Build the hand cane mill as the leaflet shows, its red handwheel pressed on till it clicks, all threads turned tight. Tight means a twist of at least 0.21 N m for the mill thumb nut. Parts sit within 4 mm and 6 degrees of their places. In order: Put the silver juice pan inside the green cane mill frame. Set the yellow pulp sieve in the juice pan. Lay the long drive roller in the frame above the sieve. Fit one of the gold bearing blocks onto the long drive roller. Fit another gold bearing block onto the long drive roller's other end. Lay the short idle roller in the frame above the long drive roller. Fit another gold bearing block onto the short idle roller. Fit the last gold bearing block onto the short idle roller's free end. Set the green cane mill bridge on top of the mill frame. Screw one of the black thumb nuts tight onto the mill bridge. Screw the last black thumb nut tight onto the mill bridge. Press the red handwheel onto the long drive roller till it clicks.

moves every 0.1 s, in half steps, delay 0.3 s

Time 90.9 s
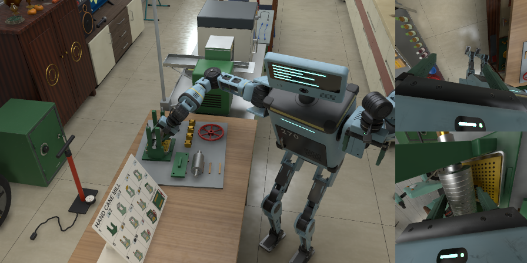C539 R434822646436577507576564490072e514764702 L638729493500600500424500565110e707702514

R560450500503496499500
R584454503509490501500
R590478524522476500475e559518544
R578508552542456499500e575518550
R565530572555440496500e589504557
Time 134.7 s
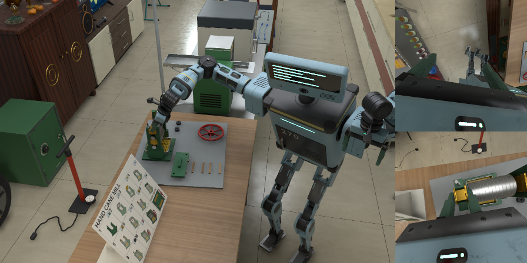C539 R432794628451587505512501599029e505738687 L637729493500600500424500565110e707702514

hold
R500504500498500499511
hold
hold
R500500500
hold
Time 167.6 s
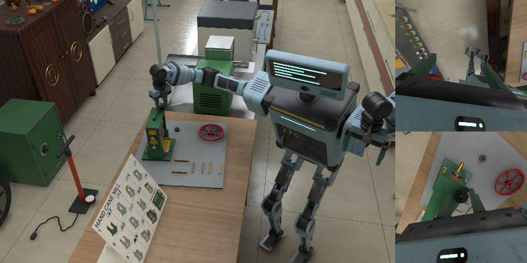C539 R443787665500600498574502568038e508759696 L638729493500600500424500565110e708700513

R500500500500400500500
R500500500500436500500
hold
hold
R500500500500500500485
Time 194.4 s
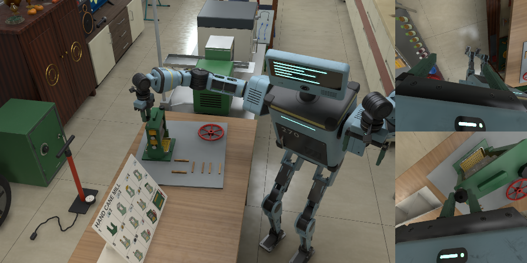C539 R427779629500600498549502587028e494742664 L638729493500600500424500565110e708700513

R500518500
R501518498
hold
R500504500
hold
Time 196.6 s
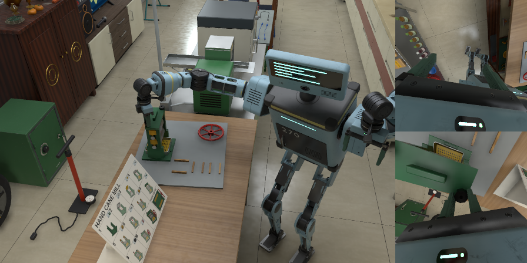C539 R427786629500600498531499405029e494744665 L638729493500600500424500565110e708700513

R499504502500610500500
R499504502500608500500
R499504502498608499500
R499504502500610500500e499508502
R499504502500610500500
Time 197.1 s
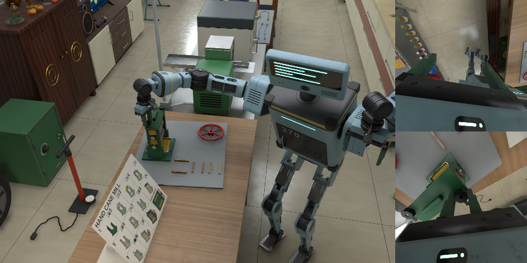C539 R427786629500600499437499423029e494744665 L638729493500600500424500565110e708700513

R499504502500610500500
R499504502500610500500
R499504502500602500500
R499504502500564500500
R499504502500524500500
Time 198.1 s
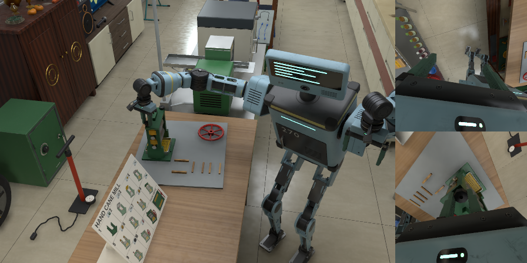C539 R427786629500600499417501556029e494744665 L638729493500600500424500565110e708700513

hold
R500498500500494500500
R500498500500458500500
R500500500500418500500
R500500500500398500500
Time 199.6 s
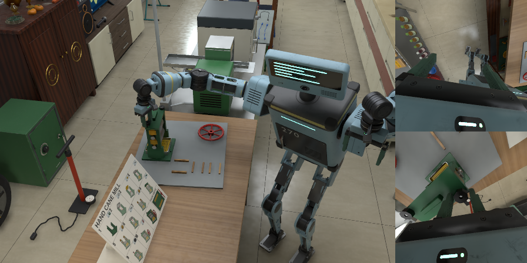C539 R427786629500600498453499412038e494744665 L638729493500600500424500565110e708700513

R500500500500394500500
R500498500500394500500
R500500500500394500500
R500500500500394500500e499508502
R500500500500394500500
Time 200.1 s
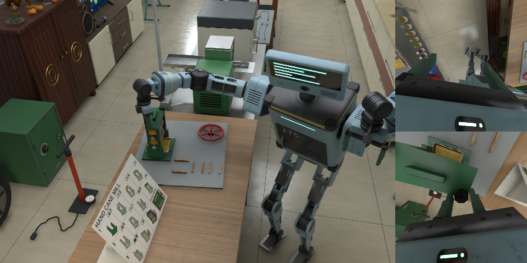C539 R427786629500600498547498412038e494745665 L638729493500600500424500565110e708700514

R500502500500394500500
R500502500500394500500
R500500500500394500500
R500498500500394500500
R500500500499394502500
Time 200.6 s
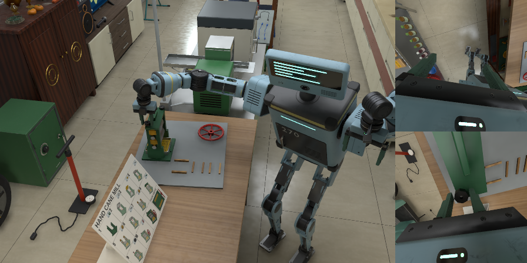C539 R427786629501600498600499490038e494745665 L637729493500600500424500565110e708700513

R500500500499394502500
R500500500500394500500e498506499
R500500500500394500500
R500502500500394500500
R500498500500400500500
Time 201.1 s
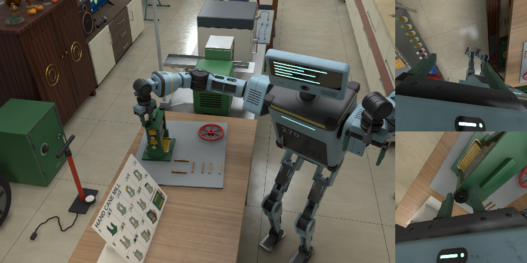C539 R427786629500600498563501578038e494744666 L638729493500600500424500565110e708700513

R500500500500438500500
R500500500500478500500
hold
R500500500500500500485
hold
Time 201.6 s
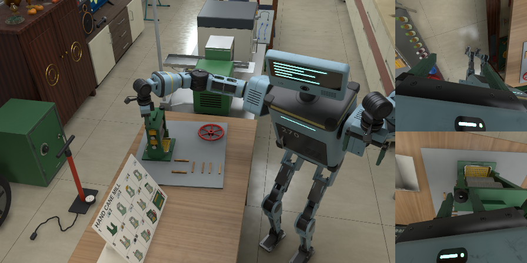C539 R427786629501600498483502599038e494745665 L638729493500600500424500565110e708700514

hold
hold
R500500500500508500500
R500500500500544500494
R500500500500584500500
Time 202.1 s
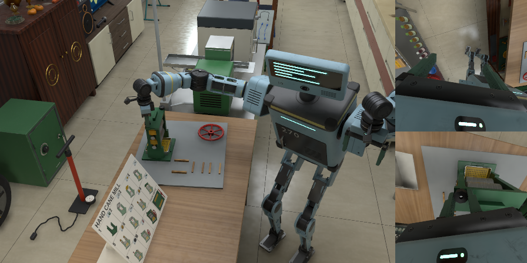C539 R427786629501600498481502598029e494745665 L638729493500600500424500565110e708700514

R500500500500602500500
R500500500500606500500e497506501
R500500500500604500500
R500500500500606500500
R500500500500606500500
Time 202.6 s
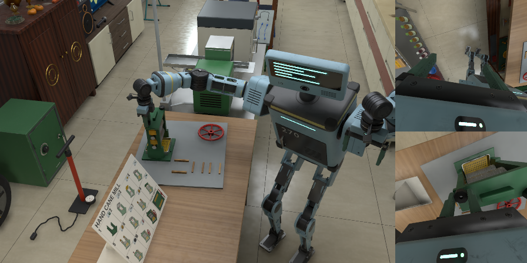C539 R427786629501600498532501595029e494744665 L638729493500600500424500565110e708700514

R500500500500606500500
R500500500500606500500
R500500500500606500500
R500500500500606500500e498502499
R500500500500606500500
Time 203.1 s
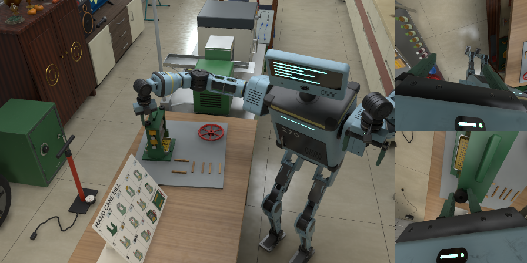C539 R427786629500600498596500526029e494745665 L638729493500600500424500565110e708700513

R500500500498606499500
R500500500498606499500
R500500500500606500500e498502499
R500500500500606500500
R500500500498606499500
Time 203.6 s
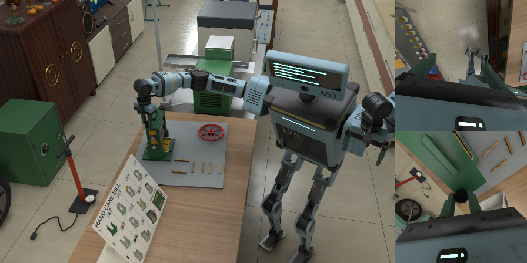C539 R427786629500600498575499434029e494745666 L638729493500600500424500565110e708700514

R499500502498606499500
R499500502500606500500
R500500500500606500500e497506501
R500500500498606499500
R500500500498606499500
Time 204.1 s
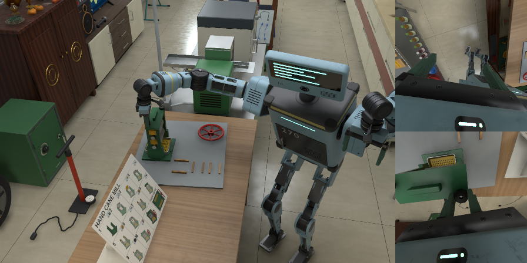C539 R427786629500600499488499401029e494744665 L638729493500600500424500565110e708700514

R499500502500606500500
R499500502500606500500
R499500502500606500500
R499500502500606500500
R499500502500606500500e498502499
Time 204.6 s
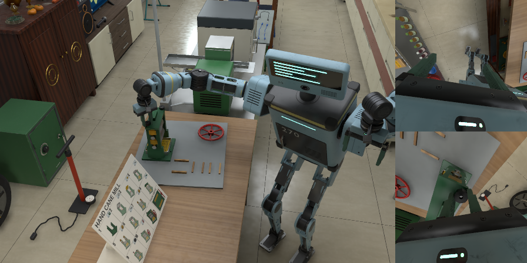C539 R427786629500600499411500455029e494745665 L638729493500600500424500565110e708700513

R500500500500598500500
R500500500500564500500
hold
hold
hold
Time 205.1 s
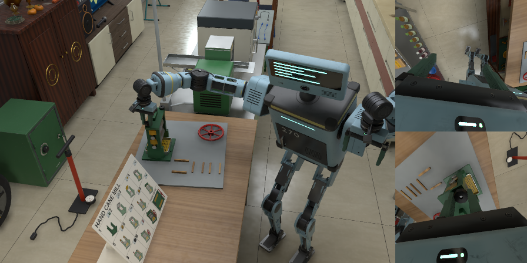C539 R427786629500600499412501548029e494745665 L638729493500600500424500565110e708700513

R499500502500500500510
R499500502500500500509
R500500500
hold
R500500500500476500500
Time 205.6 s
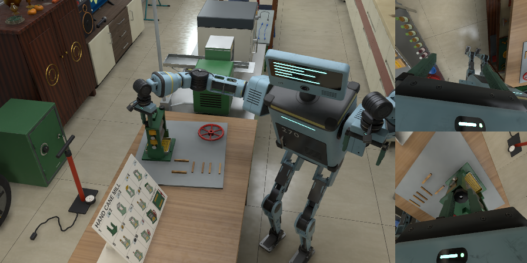C539 R427786629500600499418501557037e494744665 L638729493500600500424500565110e708700513

R500500500500434500500
R500500500500406500500
R500500500500396500500
R500500500500394500500e499508502
R501500498500394500500
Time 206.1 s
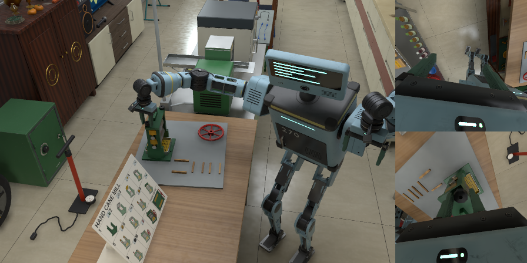C539 R427786629500600499407501537038e494744665 L638729493500600500424500565110e708700513

R500502500500394500500
R500500500500396500500
R500500500500396500500
R500500500500394500500
R500500500500394500500
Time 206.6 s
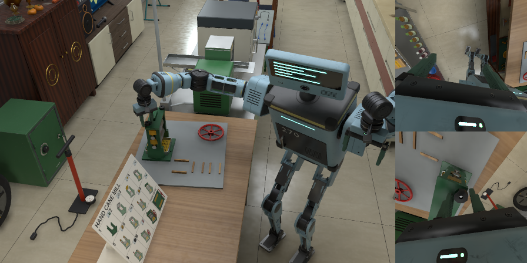C539 R427786629500600499417499444038e494745665 L637729493500600500424500565110e708700513

R500500500500394500500e497502498
R500500500500394500500
R500500500500394500500
R500498500500392500500
R500500500500394500500
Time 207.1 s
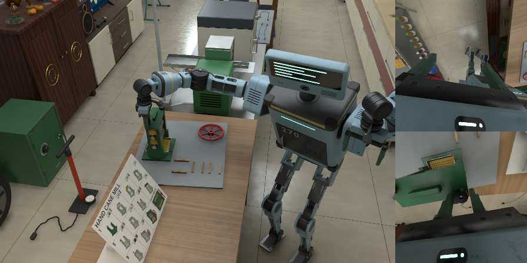C539 R427786629500600498500498400038e494745666 L638729493500600500424500565110e708700513

R500500500500394500500e497504498
R500500500500394500500
R500500500500394500500
R500500500500396500500
R500500500500394500500
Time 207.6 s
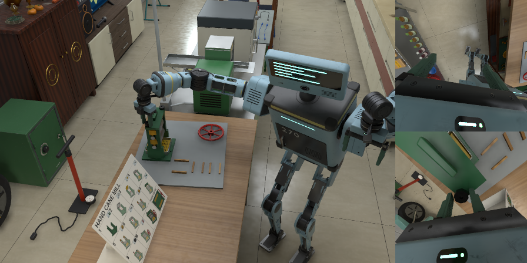C539 R427786629500600498583499445038e494745665 L638729493500600500424500565110e708700513

R500500500499394502500
R500500500499394502500e498506503
R500500500500394500500
R499502502500394500500
R500500500500394500500
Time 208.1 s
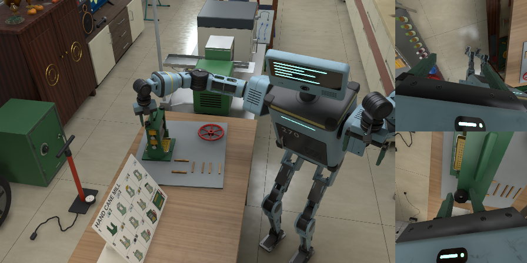C539 R427786629501600498592500539038e494744665 L638729493500600500424500565110e708700513

R500500500500394500500
R500498500500394500500
R500500500499418502500
R500500500500460500500e499510502
R500500500500488500500
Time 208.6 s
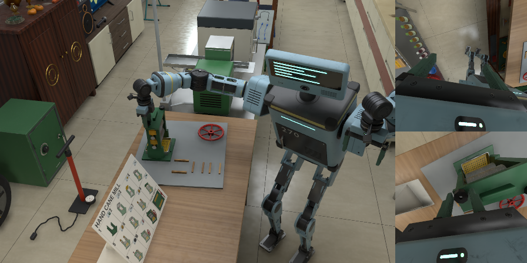C539 R427786629501600498519501598038e494745665 L638729493500600500424500565110e708700513

hold
R500500500500502500485
hold
hold
hold
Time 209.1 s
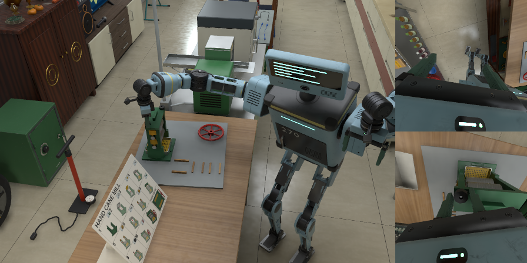C539 R427786629501600498481502598038e494746665 L637729493500600500424500565110e708700513

R500500500500524500500
R500500500500564500494
R500500500500594500500
R500500500500604500500
R500500500500606500500
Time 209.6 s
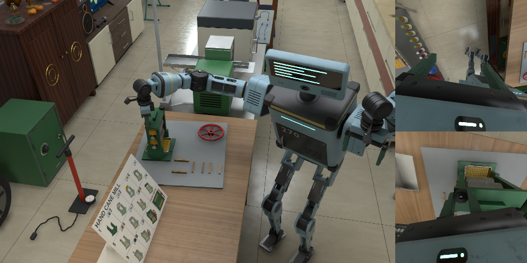C539 R427786629501600498488502599029e494746665 L638729493500600500424500565110e708700513

R500500500500606500500
R500500500500606500500
R500500500500606500500
R500500500500606500500e498502499
R500500500501606498500
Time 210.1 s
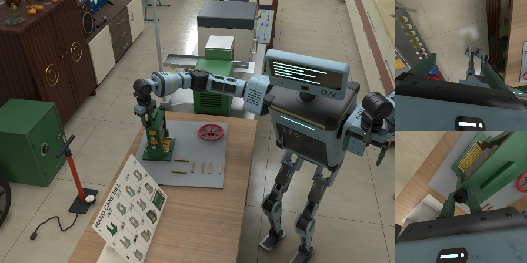C539 R427786629500600498573501569029e494745666 L638729493500600500424500565110e708700513

R500500500500606500500
R500500500500606500500
R500500500499606497500e498506499
R500500500498606499500
R500500500500606500500
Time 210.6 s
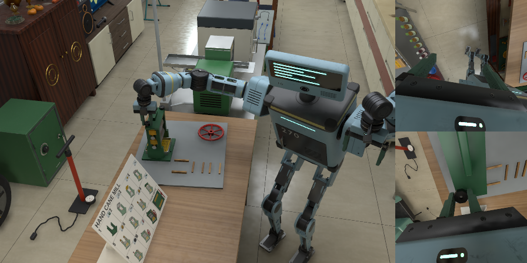C539 R427786629500600498598500478029e494745666 L638729493500600500424500565110e708700514

R500500500500606500500
R500500500498606499500
R500500500498606499500
R500500500500606500500
R500500500498606499500
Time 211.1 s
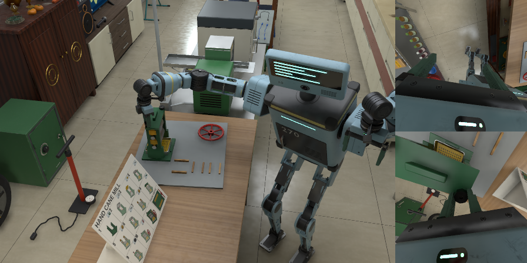C539 R427787629500600499536499407029e494745666 L638729493500600500424500565110e708700513

R499500502498608499500e497504498
R499500502500606500500
R499500502500606500500
R499500502500606500500
R499500502500606500500
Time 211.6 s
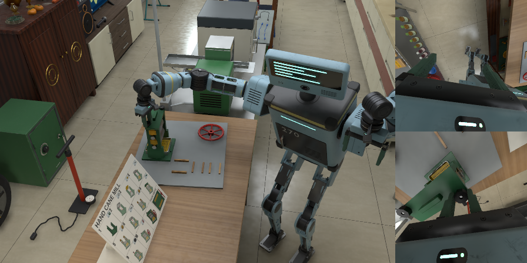C539 R427787629500600499442499419029e494745665 L638729493500600500424500565110e708700513

R499500502500606500500
R499500502500606500500e499508502
R499500502500606500500
R499500502500582500500
R500500500500540500500
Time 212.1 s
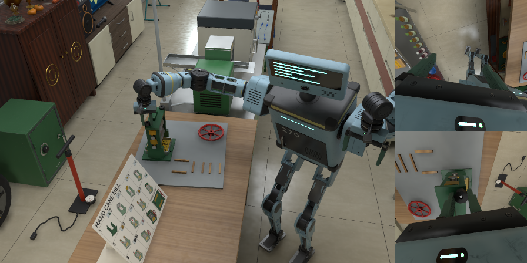C539 R427787629500600499400500503029e494744665 L638729493500600500424500565110e708700514

hold
R499500502500502500500
hold
hold
R500500500500500500510
